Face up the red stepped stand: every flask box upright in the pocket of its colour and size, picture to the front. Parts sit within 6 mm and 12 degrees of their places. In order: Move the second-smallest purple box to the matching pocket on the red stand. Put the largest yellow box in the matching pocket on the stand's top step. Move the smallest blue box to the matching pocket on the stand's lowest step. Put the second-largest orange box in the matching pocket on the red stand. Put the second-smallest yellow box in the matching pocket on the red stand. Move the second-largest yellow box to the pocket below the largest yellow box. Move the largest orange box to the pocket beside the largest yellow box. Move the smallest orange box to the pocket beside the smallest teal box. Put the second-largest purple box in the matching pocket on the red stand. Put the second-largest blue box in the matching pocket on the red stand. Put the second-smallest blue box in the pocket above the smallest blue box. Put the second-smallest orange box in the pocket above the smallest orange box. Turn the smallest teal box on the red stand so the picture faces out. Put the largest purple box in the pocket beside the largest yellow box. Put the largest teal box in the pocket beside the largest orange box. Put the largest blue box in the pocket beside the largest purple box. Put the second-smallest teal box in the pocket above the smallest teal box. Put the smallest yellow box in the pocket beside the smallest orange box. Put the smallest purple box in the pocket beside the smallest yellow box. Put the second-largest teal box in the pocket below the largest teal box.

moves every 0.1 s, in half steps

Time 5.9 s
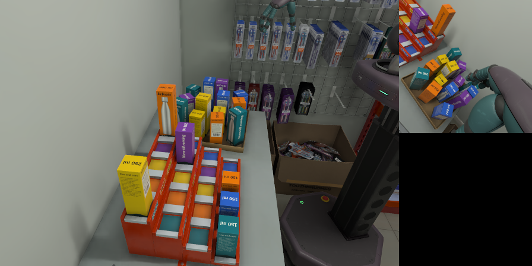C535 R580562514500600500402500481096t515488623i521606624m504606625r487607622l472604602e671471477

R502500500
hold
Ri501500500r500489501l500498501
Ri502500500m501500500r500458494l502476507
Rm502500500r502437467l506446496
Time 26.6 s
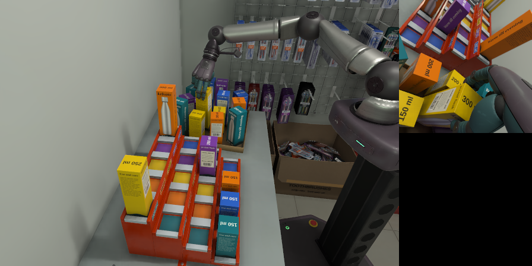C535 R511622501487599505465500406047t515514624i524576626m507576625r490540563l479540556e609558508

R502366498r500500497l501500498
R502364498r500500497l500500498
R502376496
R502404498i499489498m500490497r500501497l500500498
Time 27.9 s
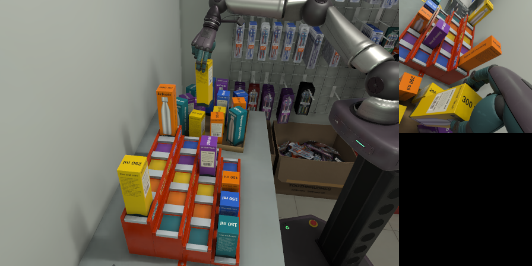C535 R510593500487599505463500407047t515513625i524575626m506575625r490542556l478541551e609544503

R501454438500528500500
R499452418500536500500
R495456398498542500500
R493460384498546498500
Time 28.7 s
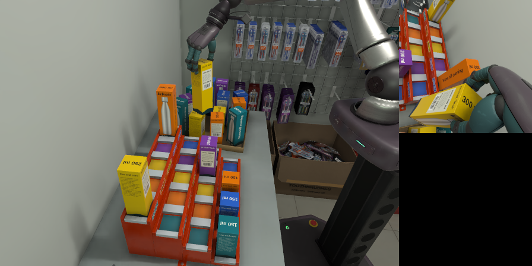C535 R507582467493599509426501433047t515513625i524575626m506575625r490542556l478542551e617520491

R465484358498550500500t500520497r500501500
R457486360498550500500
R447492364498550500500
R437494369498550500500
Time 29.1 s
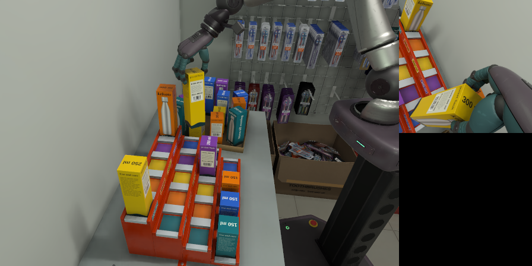C535 R499580441497599510409501460047t514513625i524575626m506575625r490543556l478542551e610507472

R429500375498550500500
R423504381498550502500e417498385
R421512391498548502500
R421520403498546502500
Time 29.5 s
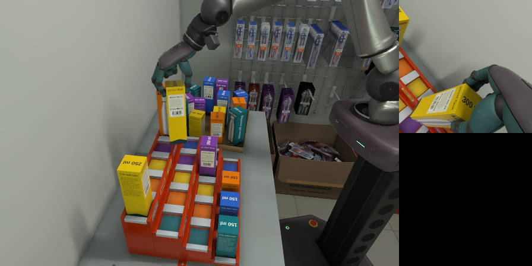C535 R486582421500600509401501487047t514513625i524575626m506575625r490543556l478542551e597505452

R429528419498542500500
R437534431498538500500
R452538450498532502500
R464538466500524502500
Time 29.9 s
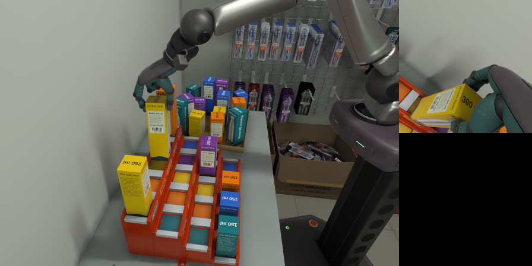C535 R476588409501600507400501508047t514513625i524575626m506575625r490543556l478542551e584512439

R482528482500514502500
hold
hold
hold
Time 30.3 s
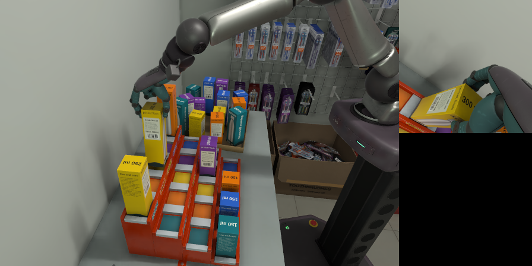C535 R474591408501600507401500512047t514513625i524575626m506575625r490543556l478542551e581514435

hold
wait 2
R502498504
hold
hold
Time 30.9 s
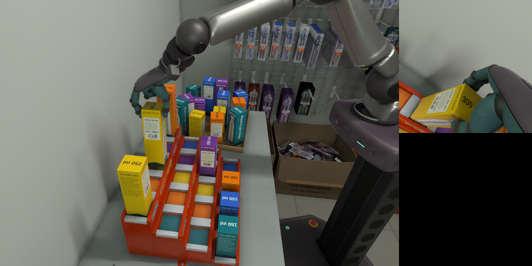C535 R474591408501600507401500512047t514513625i524575626m506575625r490543556l478542551e581514435

hold
hold
R502500504500502500500
R502504506
R502510506
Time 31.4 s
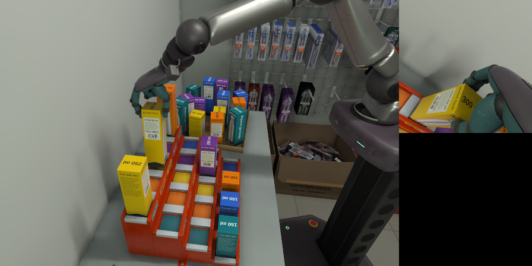C535 R474591408501600507401500513047t514513625i524575626m506575625r490543556l478542551e581514435

R502516504
R502514508
R504510512
R504506508504502500500
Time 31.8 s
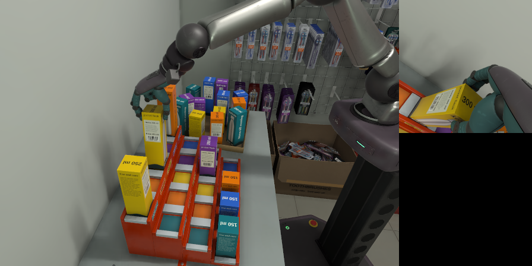C535 R474594409501600508401500513047t514513625i524575626m506575625r490543556l478542551e581515435

R502506496510502498500
R500508480516500498500
R498510474518500496500
R498508474518500498500
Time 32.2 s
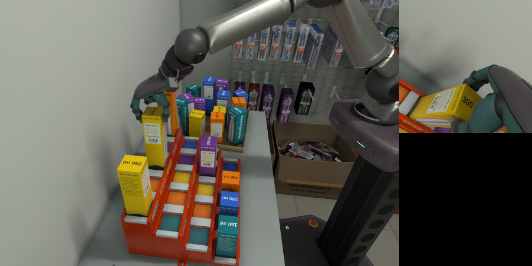C535 R474595408502599515401501513047t514513625i524575626m506575625r490543556l478542551e579516431

R500506480516500498500
R500502488
hold
hold
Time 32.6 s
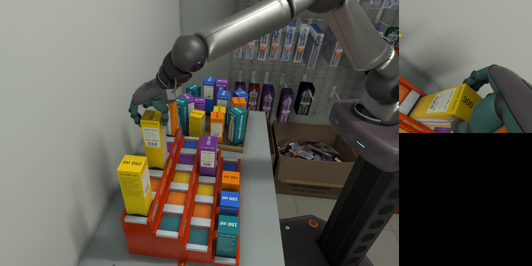C535 R473596405503598521401500513047t514513625i524575626m506575625r490543556l478542551e578518427

Rt502521497
hold
hold
Rt501510499i499495499m500495499
Rt499500500i500499500m500499500
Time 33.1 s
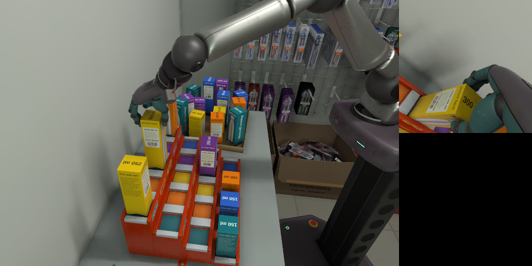C535 R473596405503598521401500513048t514512625i524575626m506575625r490543556l478542551e578518427

R504496502t500498500i500502500m500502500
R504490502t500497500i500504500m500504500
R506468500t500492500i500513500m500512500r500499502l500499501
R510444498498500500500t501490500i500514500m500513500r500500504l501498503
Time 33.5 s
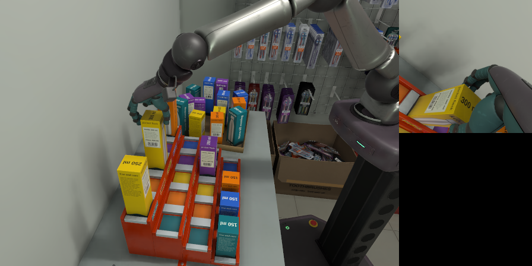C535 R474594405503598521401500513063t514506625i524585626m506584626r490542557l478541552e578517427

R526428488496500500500t501495500i500509500m500509500r500499503l501498505
R550428478494500502500r500497504l501499503e544458510
R582452465492500502500t500502500r500498504l500500502e560444509
R606480453492500502500r500498504l500500502e572440503
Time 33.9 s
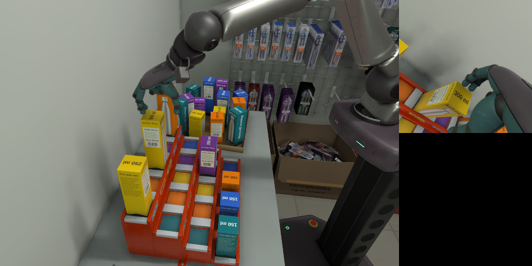C535 R483584401502598518401500513072t515503625i524590626m506590626r490540563l478539556e585510428

R618516447490500502500r500500502
R618546447490500500500r500500502l500500502
R610574451490500500500
R600592455488500500500r500500502l501500502
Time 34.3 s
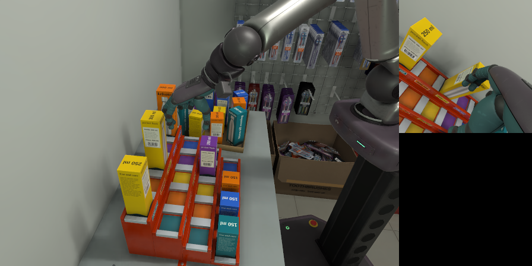C535 R501592392501599513401500513071t515504625i524590626m506590626r490540565l478539558e597502427

R592604457488500502500
R584612459488500502500
R578616463490500502500e490510464
R572620465490500500500
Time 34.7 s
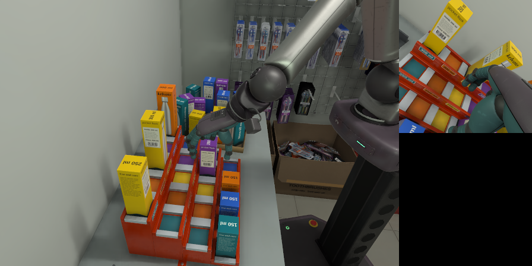C535 R515610385500600506401499513071t515504625i524590626m506590626r490540566l479539559e599501421

R568622467490500500500
R564624469490500500500
R558612471
R548594476494500502500
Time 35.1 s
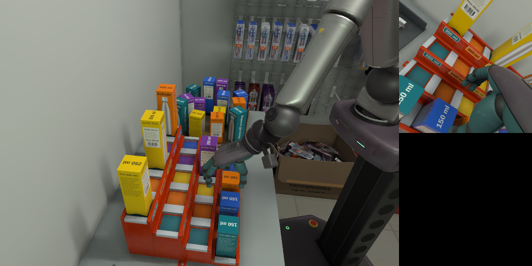C535 R525631379500600502401500513071t515504625i524590626m506590626r490540566l479539559e594506411

R532560486
hold
R506508500498500500500
hold
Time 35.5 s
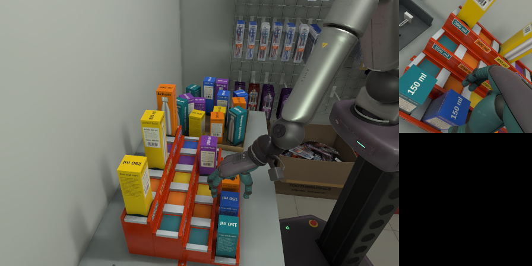C535 R528636377500600500401500513071t515504625i524590626m506590626r490540566l479539559e592509406

hold
hold
R502516504t500504500i500497500m500495500
R502534504
R502548504i500497500m500495500
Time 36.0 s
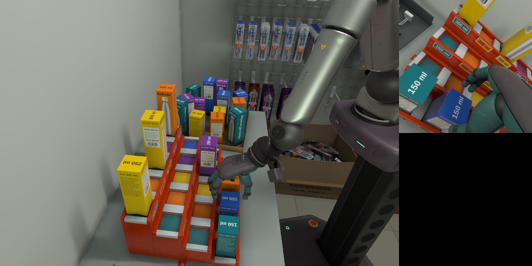C535 R528639377500600500401500513065t515507625i524588626m506586626r490540566l479539559e590511406

R500550502t500503500i500497500m500495500e464534488
R502538502t500503500i500497500m500495500
R502524502t500503500i500496500m500495500
R502510502t500504500i500496500m500495500
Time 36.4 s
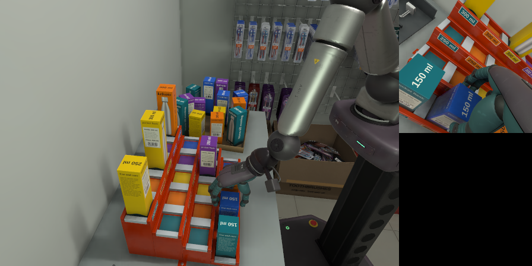C535 R528646377500600500401500513057t515510625i524584626m506580626r490540566l479539559e585515404

Ri500496500m500494500
Rt500504500i500496500m500494500
Rt500499500i500495500m500500499
R502500502i500494500
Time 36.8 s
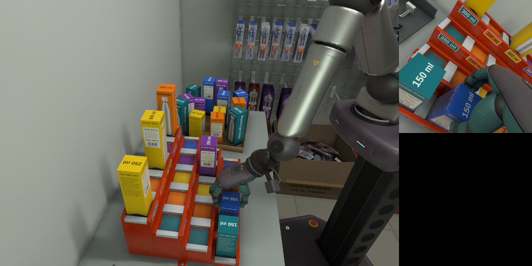C535 R528646377500600500401500513051t515511625i524579626m506577626r490540566l479539559e585516404

Ri500494500
R502492502t500501500i500498500
R502482502t500509499i499497499m500496500r500501499l500500499
R502466502t501517498i499493498m500493499r500500497l500500497
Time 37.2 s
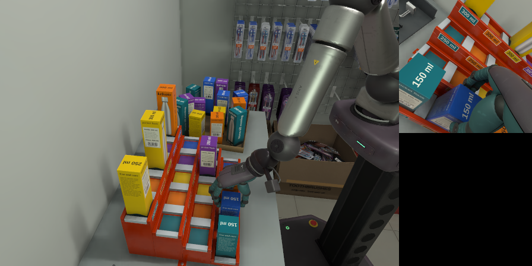C535 R528646377500600500401500513050t515511625i524576626m506577625r490540566l479539559e586515404

R502452502t501520497i499490498m500491498
R500452502r500500497l501501497
R502462504t501520497i499488498m499490497r500500497
R502478504r500500497l501501498
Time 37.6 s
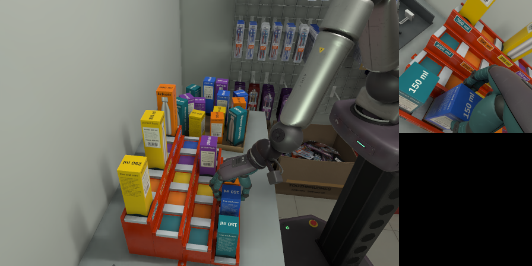C535 R528639377500600500401500513047t515513624i524575625m506576625r490540562l479540555e590511406

Rt502519497r500500497l500500498
hold
Rt502520497m500491498r500501497l500500498
hold
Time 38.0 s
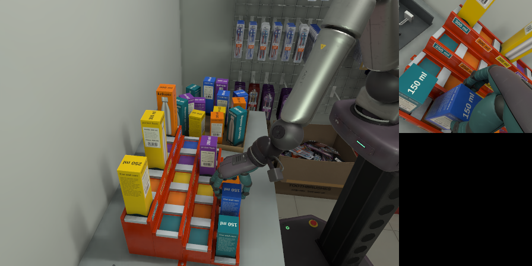C535 R528637377500600500401500513047t515513624i524575625m506575625r490540559l479540553e591510406

hold
R518494498500510500500i499489498r500501499l500501499
R536490494498520500500
R560486499498536500500
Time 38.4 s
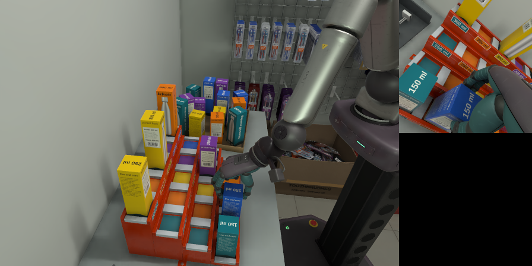C535 R530637377500600500401500517047t515513624i524575625m506575625r490541557l478541552e592509406

R574484513498548500500r499501499l500501499
R584484537498558502500
R585486561498566502500
R579486589498570502500
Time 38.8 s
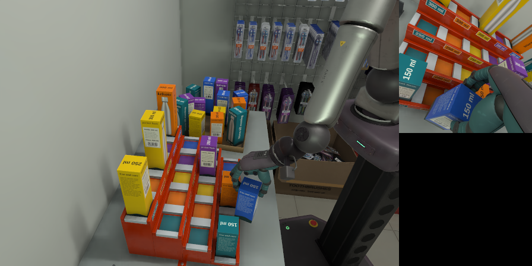C535 R543635381499600498411500546047t515513624i524575625m506575625r490542556l478542551e597506404

R569488609498572500500
R551490628498572500500
R533492640498572502500e506486540
R509496644498572502500
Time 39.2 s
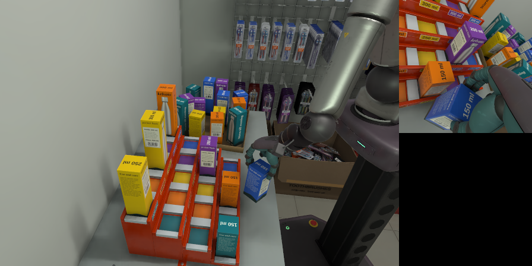C535 R552633400497600498437500578047t515513624i524575625m506575625r490542556l478542551e601502408

R487496646498574502500
R465500642500572502500
R449502636500572502500
R443510621500568504500
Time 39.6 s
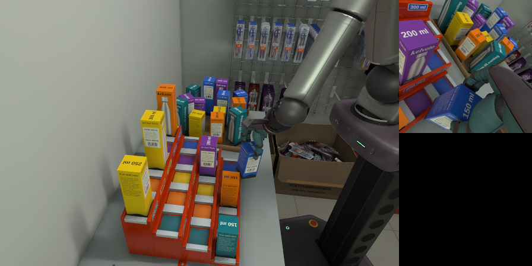C535 R547633424495600498475500597047t515513624i524575625m506575625r490542556l478542551e597503415

R443520605500564504500e436540533
R453534582500552504500
R463542562500540502500
R480534538500524502500
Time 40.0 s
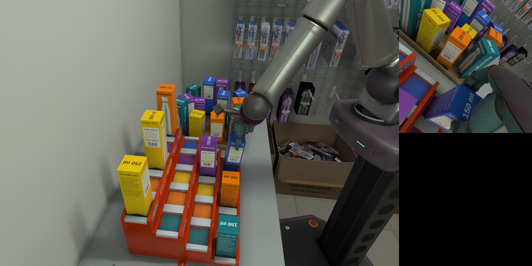C535 R538638439493600500507500600047t515513624i524575625m506575625r490542556l478542551e586510420

hold
hold
hold
hold
